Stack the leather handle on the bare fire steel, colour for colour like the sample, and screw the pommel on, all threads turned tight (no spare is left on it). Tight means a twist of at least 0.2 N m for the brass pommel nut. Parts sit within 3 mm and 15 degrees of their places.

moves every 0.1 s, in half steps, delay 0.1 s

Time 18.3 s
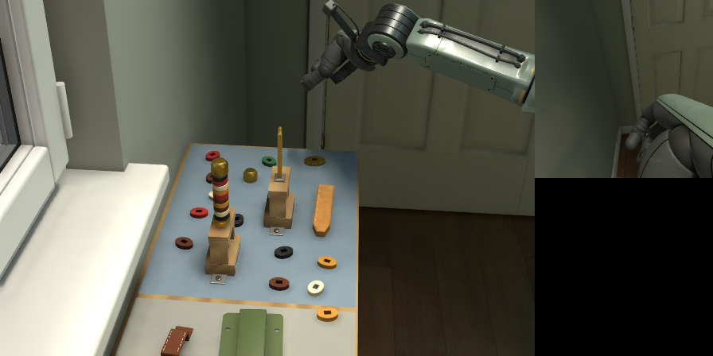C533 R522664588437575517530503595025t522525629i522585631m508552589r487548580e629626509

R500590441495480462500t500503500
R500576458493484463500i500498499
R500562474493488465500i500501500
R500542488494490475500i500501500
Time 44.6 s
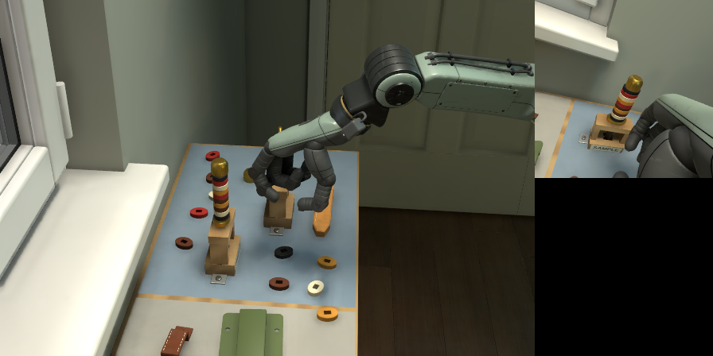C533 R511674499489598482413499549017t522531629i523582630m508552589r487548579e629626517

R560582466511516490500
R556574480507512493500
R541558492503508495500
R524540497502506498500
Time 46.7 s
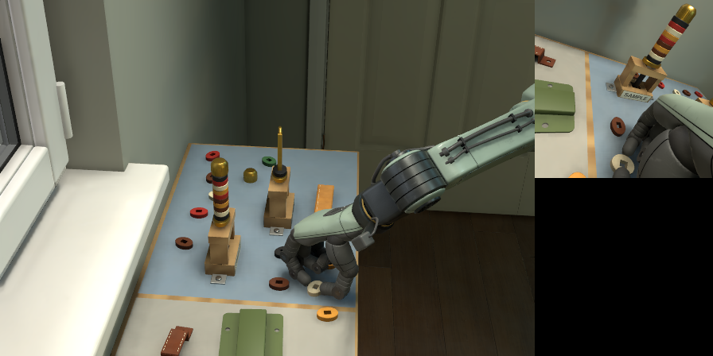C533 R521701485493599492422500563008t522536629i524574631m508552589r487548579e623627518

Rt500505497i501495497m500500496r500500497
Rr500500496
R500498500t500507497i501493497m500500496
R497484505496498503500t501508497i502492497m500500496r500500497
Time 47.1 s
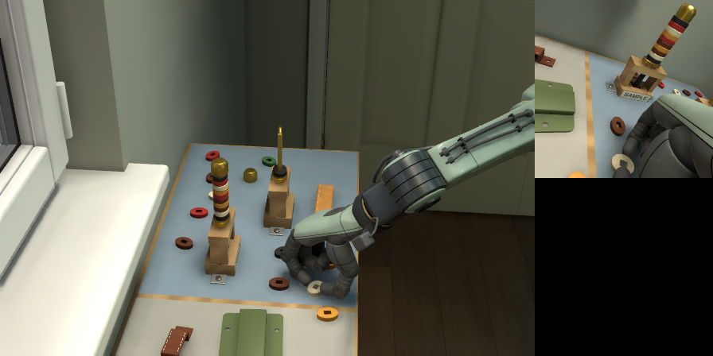C533 R521701486493599492422500563008t522536629i524573631m508553586r487548576e623627518

R489466512493498505500m500500496r500500497
R473450526489496508500m500500496r500500497
R459438540484494512500i501492496m500500496r500501497
R451428551482492515500m500500496r500501497
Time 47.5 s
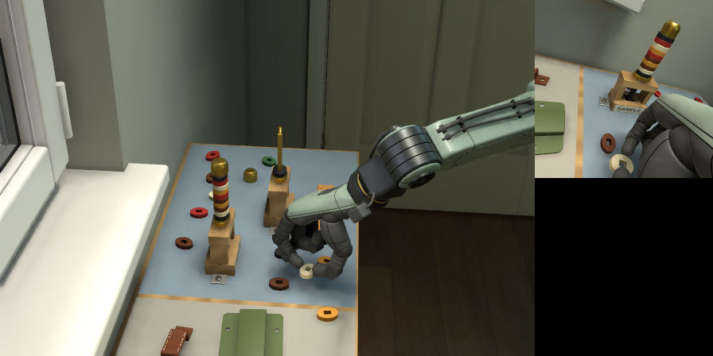C533 R516693489489598484421501561008t523536629i525573631m508553581r487548572e626626519

R447422558484492514500
R452420563484490512500m500501497r500501497
R459420566485490510500
R472416573491488507500
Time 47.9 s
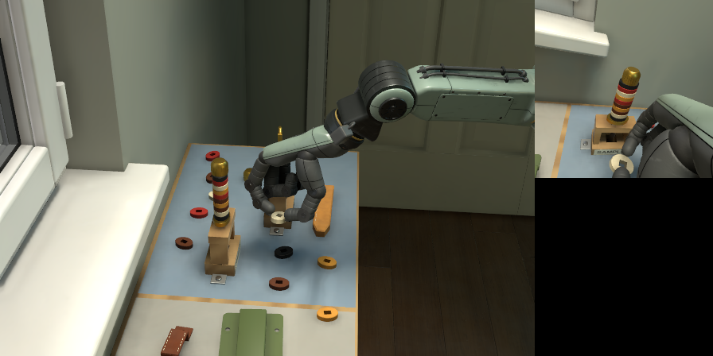C533 R505675502482594470416501555008t523536629i524573631m508553577r487550569e629626517

R485414579497484505500r500502499
R503420582502482500500
R516430589510480497500
R523452592517478494500
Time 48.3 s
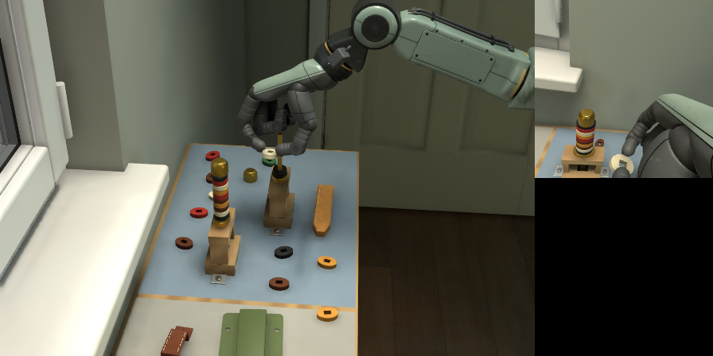C533 R504657519484593466410500544008t523536629i524573631m508554576r486552567e624627514

R525476593523478491500
R519496582525480489500
R515510563525482489500
R507514537521488493500
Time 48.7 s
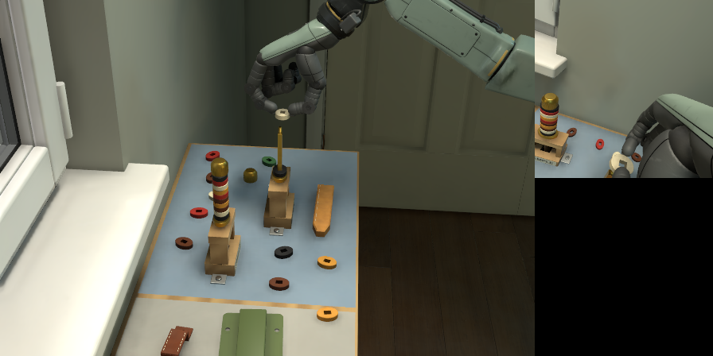C533 R509652539494598480404500529008t523536629i524573631m508554576r486552567e617627515

R504512514516492496500
R502506502510496497500
R500502500
hold
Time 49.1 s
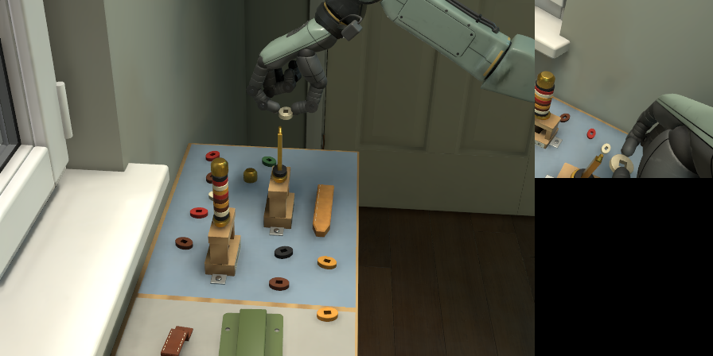C533 R510654543498599489403500524008t523536629i524573631m508554576r486552567e616627515

hold
R494500485498498500500
R490500471496496501500
R488504471494496501500
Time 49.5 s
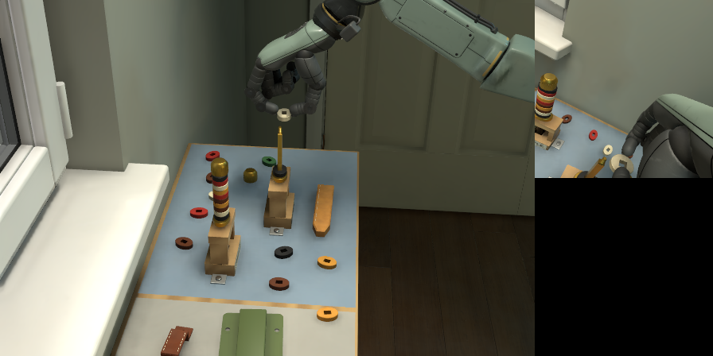C533 R509655540498599488403501523008t523536629i524573631m508554576r486552567e616627515

R491508477494498501500
R494510489
R499512496
R500516500
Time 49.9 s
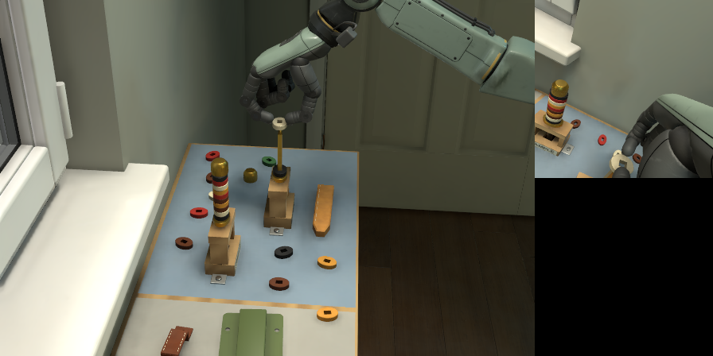C533 R507656536498599486402501521008t523536629i524573631m508554576r486552567e616627515

R500518500
R500522500
R500530500
R502542500
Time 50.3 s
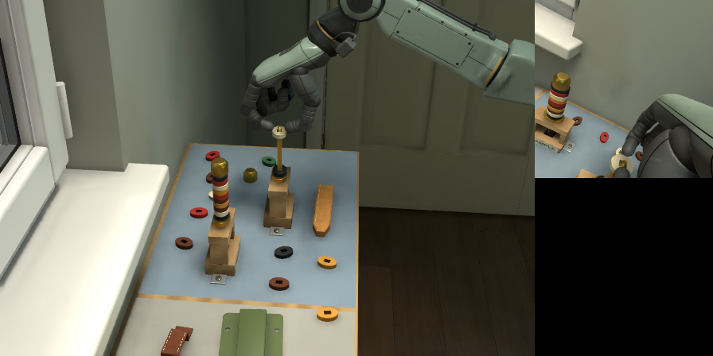C533 R507661536498599485402501521008t523536629i524573631m508554576r486552567e617627515

R502552500
R500558500
R500556500
R500540500
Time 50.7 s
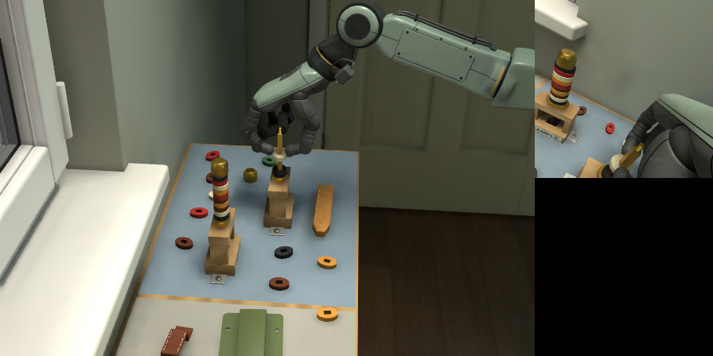C533 R507673536498599485402501521008t523536629i524573631m508554576r486552567e619627514

R500520500t501506498i501494497
R500508500t500502499i500498499
Rt500499500i500501500
hold
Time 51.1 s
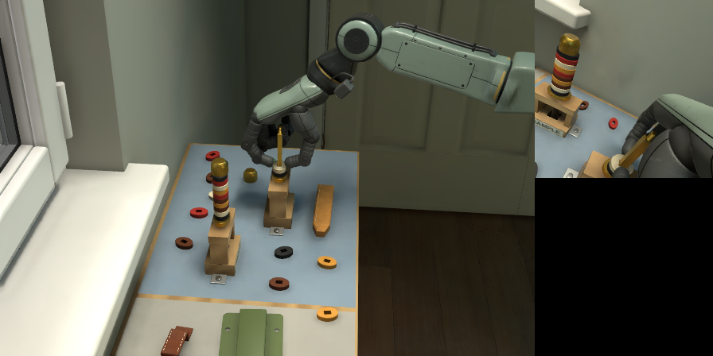C533 R507677536498599485402501521008t523536629i524573631m508554576r486552567e620627514

Rt500498500i500502500
Rt500498500i500503500m500500501r500499501
Rt500496500i499506500m500499506r500498506
Rt499498500m500498509
Rm500498509r500499506
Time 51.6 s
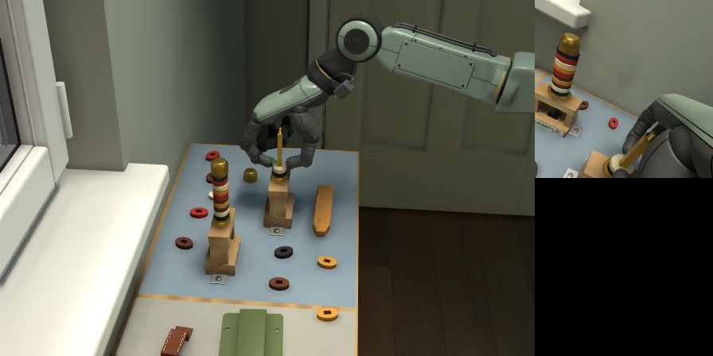C533 R507677536498599485402501521013t523533629i524577631m508553578r487551569e620627514

Rm500500507r500499506
Rt500501500m500501505r500499506
hold
hold
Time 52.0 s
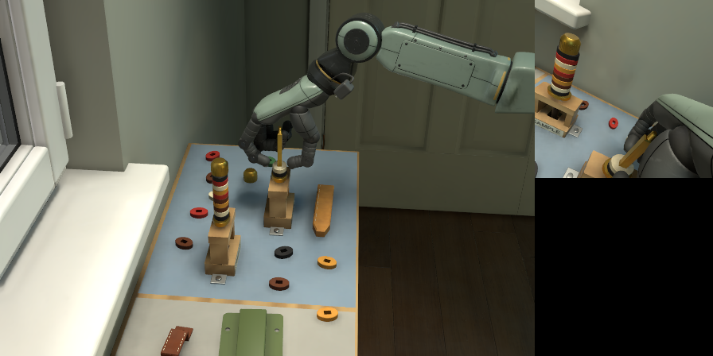C533 R507677536498599485402501521015t522532629i523580631m508552588r487549578e620627514

R502492516496502501500t500499500i499502500
R505482534488508502500
R501462540479518507500
R495442539469526510500
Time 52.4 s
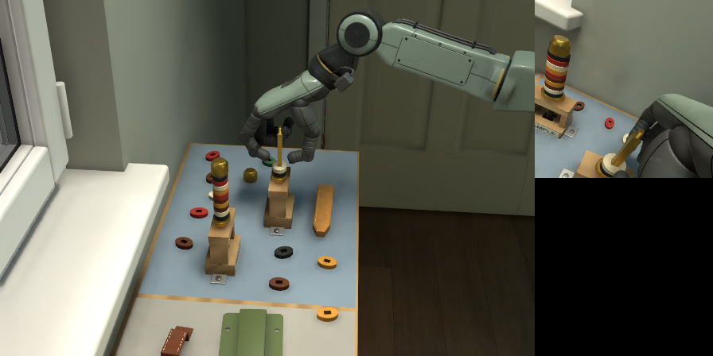C533 R508675539497598481403501524016t522532629i523581631m508553589r487549579e619627514

R490428532461532513500
R482424519460536518500
R471430498463538521500
R465440479467538521500
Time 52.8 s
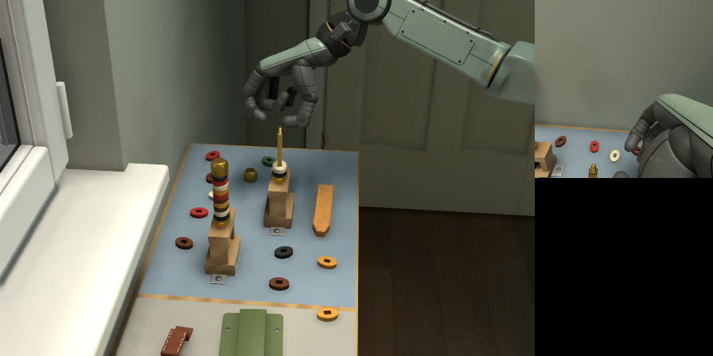C533 R505660545479589458411501546016t522532629i523582631m508553589r487549579e617627515

R460460455474536518500
R455480440480534517500
R463496434486530514500
R475508437493524509500
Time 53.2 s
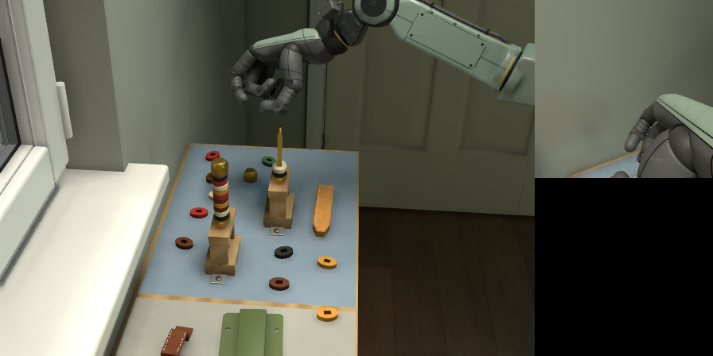C533 R495650536455574451427501568017t522532629i523582631m508553589r487549579e622627513

R482518440497522506500
R484520440497522505500
R492524441498520502500
R502532443500520500500
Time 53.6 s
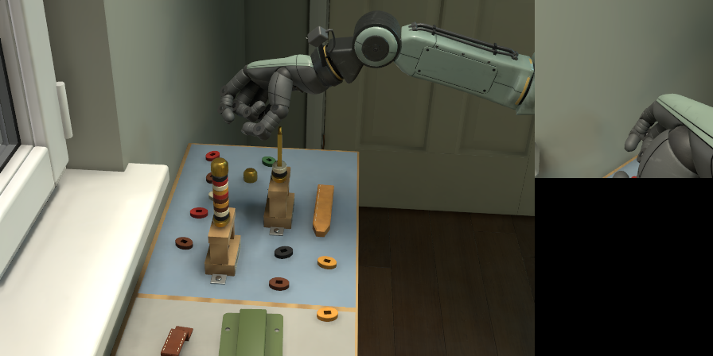C533 R489653523443570457441501580017t522532629i523582631m508553589r487549579e627626513

R508536444500522498500
R510538444500522498500
R519546445501522496500
R529554446503524494500
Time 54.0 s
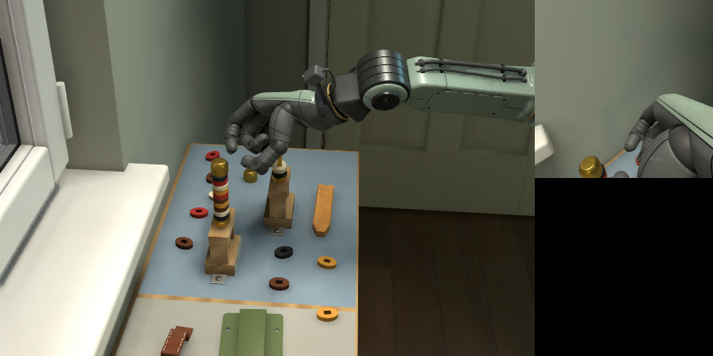C533 R490660511437571467454501589017t522532629i523582631m508553589r487549579e628626516

R537560444503526492500
R547568443502530488500
R555574444502532486500
R559578445502534482500
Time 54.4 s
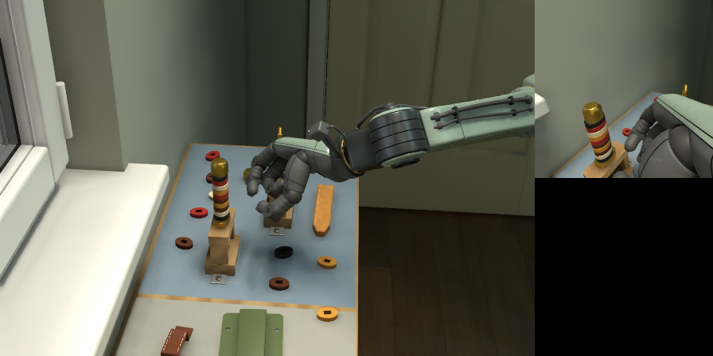C533 R499674499436575482474500596017t522532629i523582631m508553589r487549579e623627518

R560578449501536478500
R549566459501534478500
R536552471499530478500
R520534485498524482500
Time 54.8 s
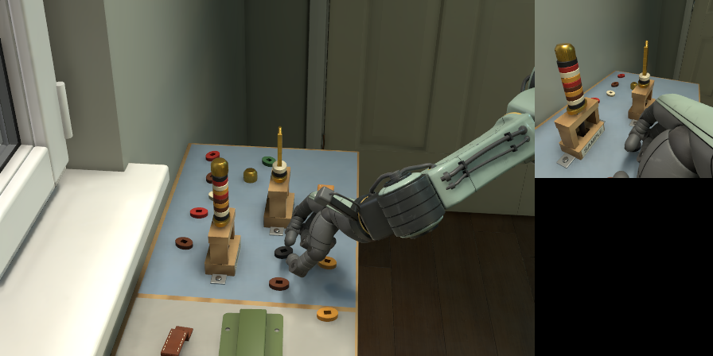C533 R511690489443582500500500600017t522532629i523582631m508553589r487549579e613627511

R507518495498516486500
R502508498499508490500
hold
hold
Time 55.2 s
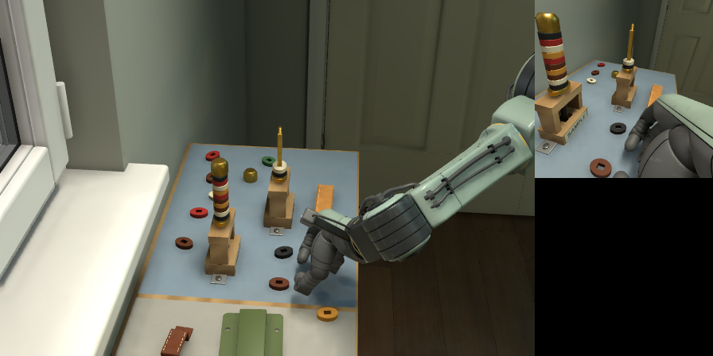C533 R514695487452587506513500599017t522532629i523582631m508553589r487549579e606626505

hold
R486504504
R473508506
R462516505
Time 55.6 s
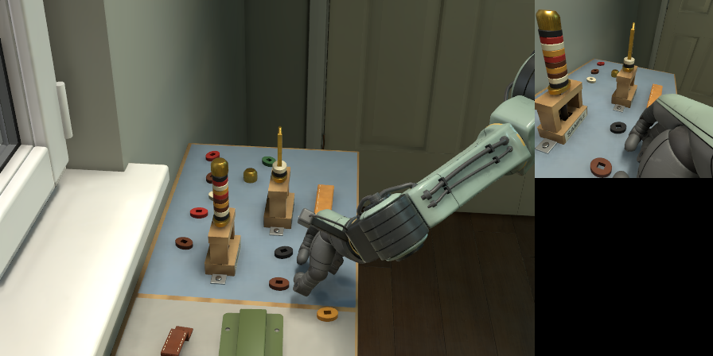C533 R513695487452588506513500599017t522532629i523582631m508553589r487549579e605626505

R462522505498500500500t500502500i500498500
R476522503t500505500i501494500
R490518501
R498510500i501494500
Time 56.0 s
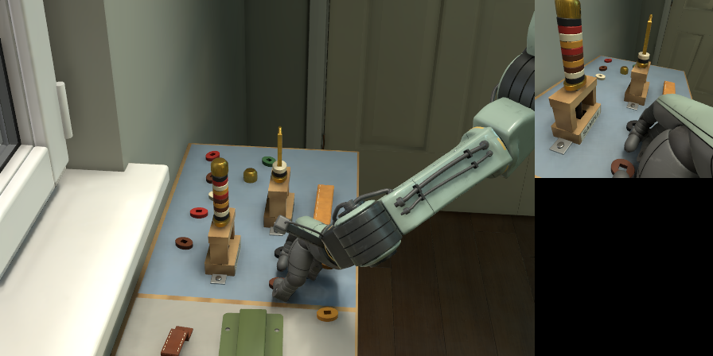C533 R506700488452588505513501599014t522533629i523580631m508553589r487549579e599625502

Ri501494500
Rt500501500i500494500
Rt500497499i500499499
Rt500502498i500497498m500500499r500500499
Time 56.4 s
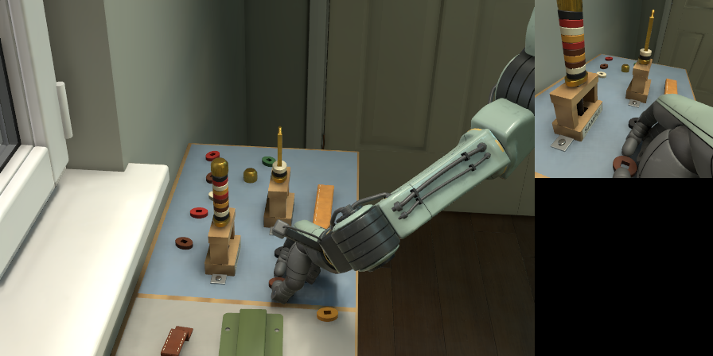C533 R506701488452588505513501599008t522536629i524573632m508553589r487549579e599624501

Rt501505497i501495497m500500496r500500496
Rt501509497i502492496
Rm500500496r500500496
R500498502i501490496m500500496r500500497
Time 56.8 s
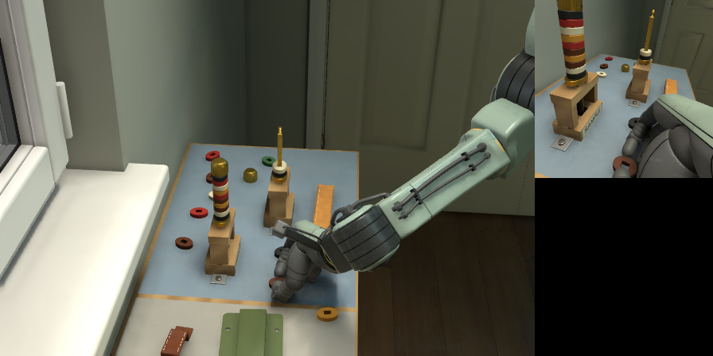C533 R506701488452588505513501599008t523536629i524573631m508553586r487549576e599624501

R499480504500496502500m500500496r500500497
R497460506501488504500i501491496m500500496r500501497
R490442517501478508500
R486426528500470512500m500500496r500501497
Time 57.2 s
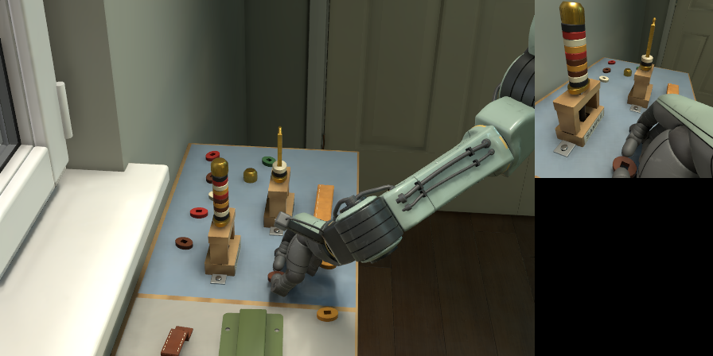C533 R505697489451587504509501600008t523536629i524573631m508553581r487549572e602625504

R483416535500466512500
R479412539500466512500m500501497r500501497
R474410544498464514500
R472406548496460515500
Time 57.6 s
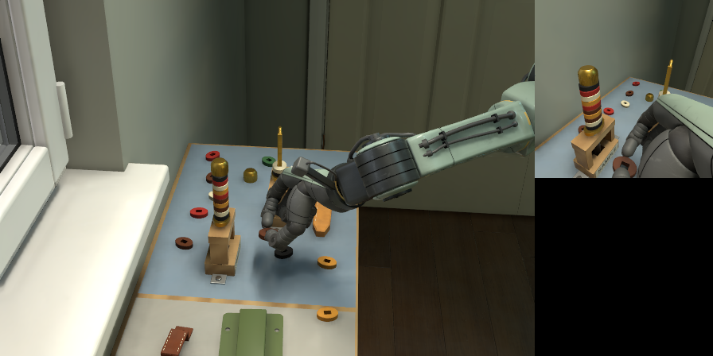C533 R501679495445583490484501599008t523536629i524573631m508553577r487550569e615627514

R472404548496460515500m500501499r500501499
R474416546496464515500
R477430541496466515500
R479440537496468513500
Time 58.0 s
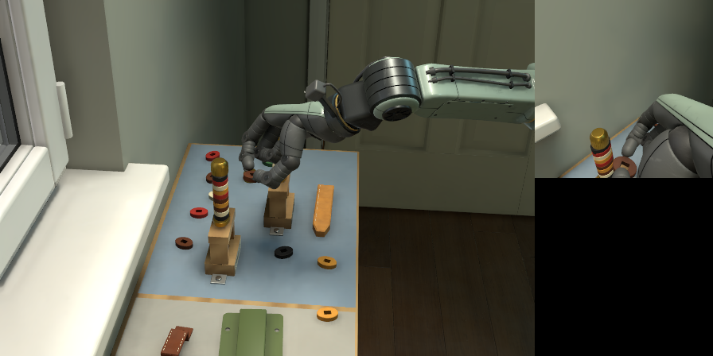C533 R495659505444577471456502590009t523536629i524573631m508554576r487551568e627626517

R481454535495470511500
R483466535495472509500
R485470534495474509500
R487476534495474507500
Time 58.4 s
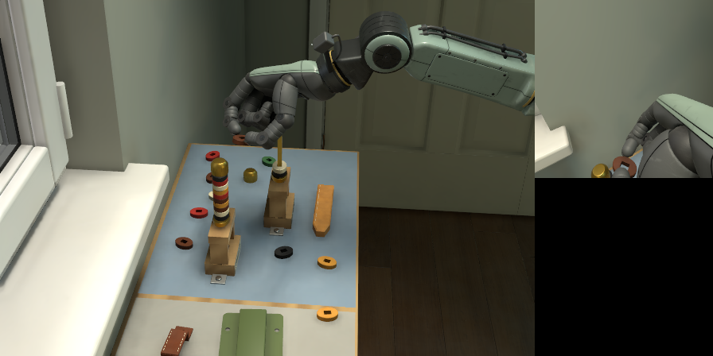C533 R491648512447572455436501577009t523536629i524573631m508555576r487552567e628626515

R495490535497472505500
R501502536498470502500
R503506536498468502500
R512510543502466500500
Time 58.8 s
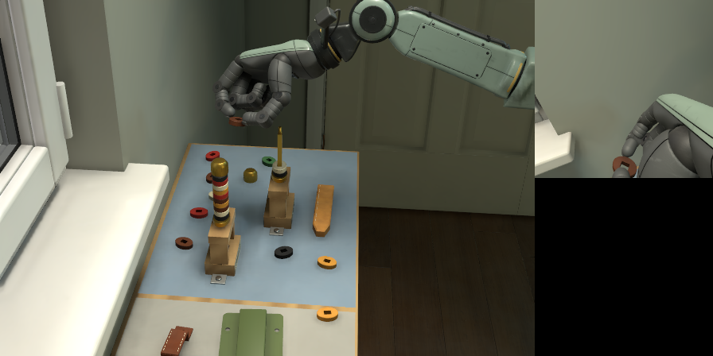C533 R490645519456568442421501561009t523536629i524573631m508555576r487552567e622627513

R528518555510462497500
R539524561515456494500
R549524564521454491500
R553522563525454492500
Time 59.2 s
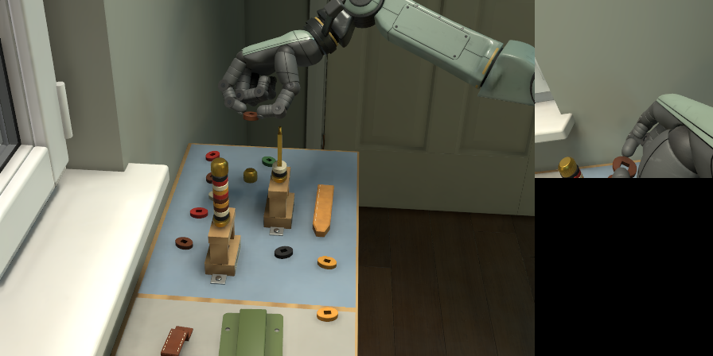C533 R496649530475573436407499536009t523536629i524573631m508555576r487552567e613627517

R545518548527458494500
R532512530525464494500
R518508512520474495500
R506506503512484496500
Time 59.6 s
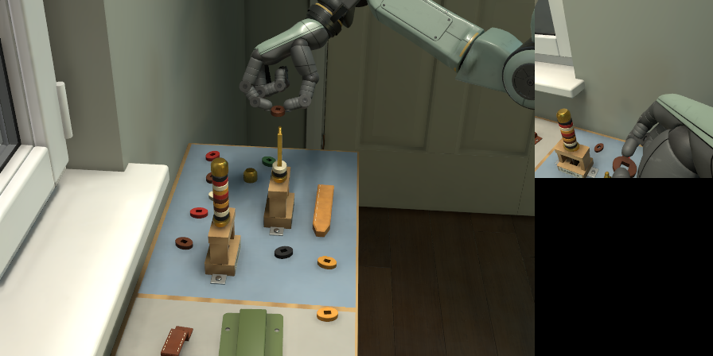C533 R507653541496584446400499506009t523536629i524573631m508555576r487552567e606626523

R502502500506492499500
hold
hold
R500500498
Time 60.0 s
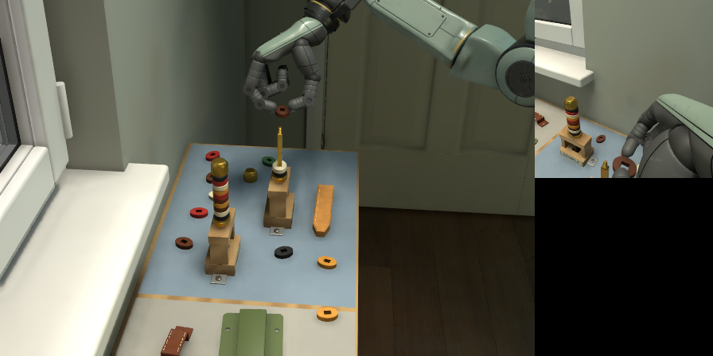C533 R508654542501587451400499498009t523536629i524573631m508555576r487552567e605626524

R497500490
R496500482502500498500
R496502474503500495500
R496504470503500495500
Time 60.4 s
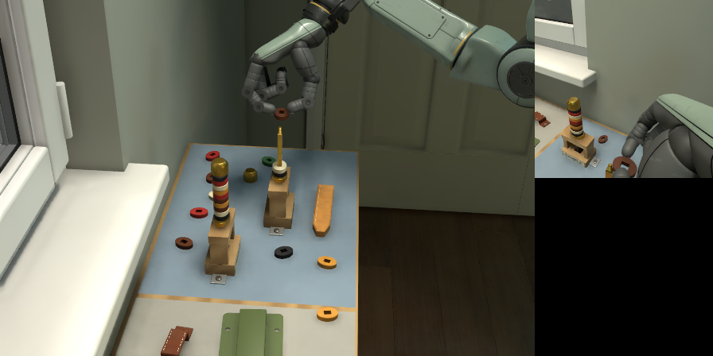C533 R508654539502588452400501498009t523536629i524573631m508555576r487552567e605626524

R497504476
R498506486502502498500
R499510494
R500512498500500500500
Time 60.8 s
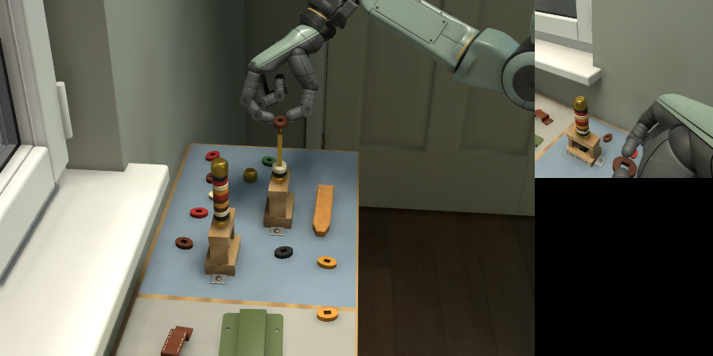C533 R507656535504588453400503499009t523536629i524573631m508555576r487552567e606626522

R500516500
R500518500
R500522500
R500528500
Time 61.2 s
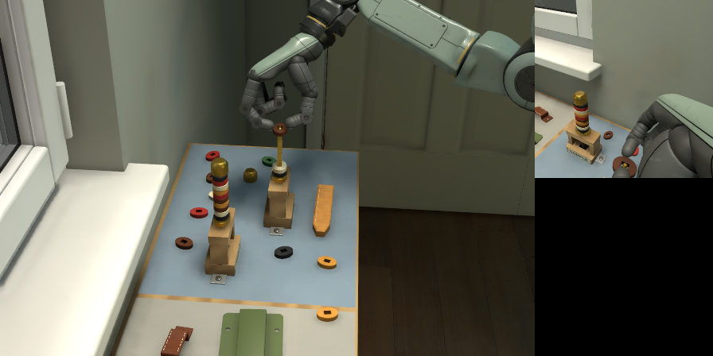C533 R507659535504588453400503498009t523536629i524573631m508555576r487552567e606626522

R500542500
R500552500t499508496
R500552500
R500544500
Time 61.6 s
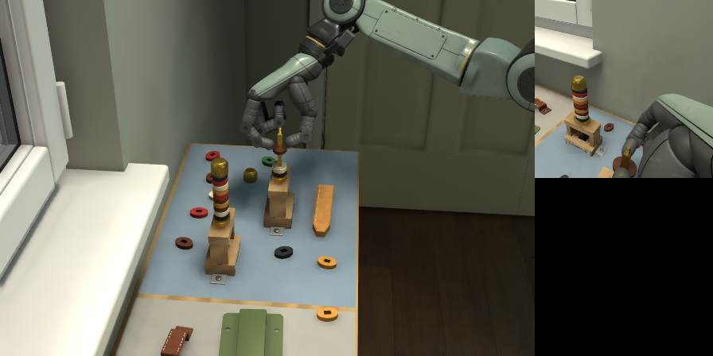C533 R507669535504588453400503498009t522536629i524573631m508555576r487552567e607626521

R502530500
R500516500t500506497i501493497
R500506502t500502499i500497499
Rt500499500i500501500
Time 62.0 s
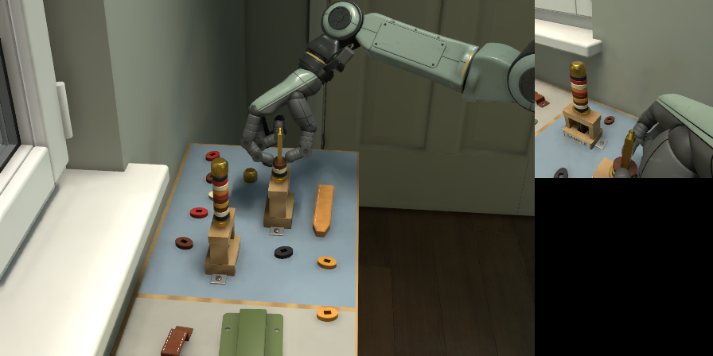C533 R507675535504588453400503498009t521536629i524573631m508555576r487552567e608626521

hold
Rt500498500
Ri500502500m500500501r500500501
Rt500496500i499507500m500499506r500498505
Rt500497499i499506499m500500507r500497508
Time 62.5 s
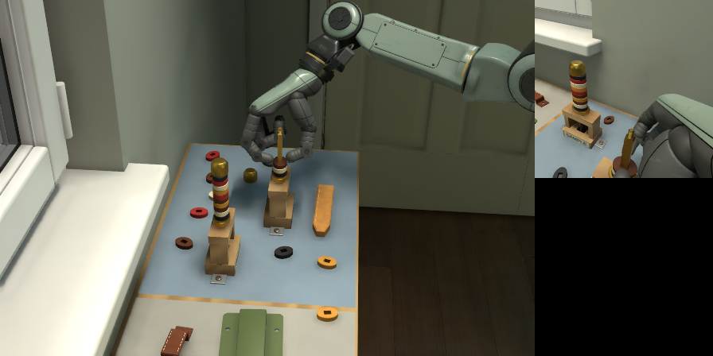C533 R507675535504588453400503498011t521534629i524574631m508555576r487552568e608626521

Rt501499499m500500507r500497508
Rt501502500m500500506r500499506
Rm500499506r500500504
Rt500501500m500499505r500500503
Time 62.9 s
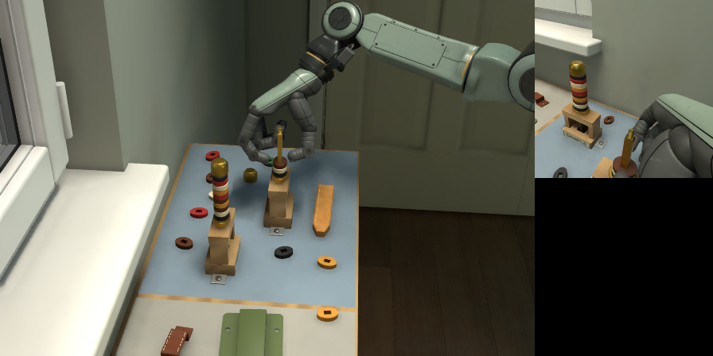C533 R507675535503588453400503498016t522532628i523580631m508554585r487548577e608626521

hold
hold
R498492514496504501500t500498500i500502500
R496480531490510501500
